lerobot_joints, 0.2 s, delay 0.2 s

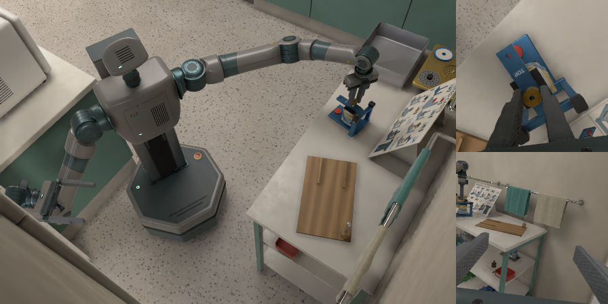R joints 13 39 54 134 -62 88 -12, 392 -350 298, 56 82 -8, 83 -56 3, 128. L joints 82 79 -58 61 -104 110 148, 466 800 149, 0 0 -100, 18 98 0, 26. Torso joints 583. Base. Camera 1214 -120 1551, -49 20 -85, 49 87 -8
{"right_j1.pos": 12.7, "right_j2.pos": 39.0, "right_j3.pos": 54.0, "right_j4.pos": 134.1, "right_j5.pos": -61.7, "right_j6.pos": 88.2, "right_j7.pos": -12.4, "right_grip.pos": 100, "left_j1.pos": 82.0, "left_j2.pos": 79.3, "left_j3.pos": -58.2, "left_j4.pos": 61.1, "left_j5.pos": -103.5, "left_j6.pos": 110.1, "left_j7.pos": 148.4, "left_grip.pos": 21, "t1.pos": 583.2, "forward.pos": 0.0, "left.pos": 0.0, "turn_left.pos": 0.0}

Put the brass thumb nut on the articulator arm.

{"right_j1.pos": 12.7, "right_j2.pos": 39.0, "right_j3.pos": 54.0, "right_j4.pos": 134.1, "right_j5.pos": -61.7, "right_j6.pos": 88.2, "right_j7.pos": -12.5, "right_grip.pos": 100, "left_j1.pos": 81.3, "left_j2.pos": 79.3, "left_j3.pos": -58.3, "left_j4.pos": 61.4, "left_j5.pos": -103.1, "left_j6.pos": 109.4, "left_j7.pos": 148.8, "left_grip.pos": 0, "t1.pos": 583.2, "forward.pos": 0.0, "left.pos": 0.0, "turn_left.pos": 0.0}
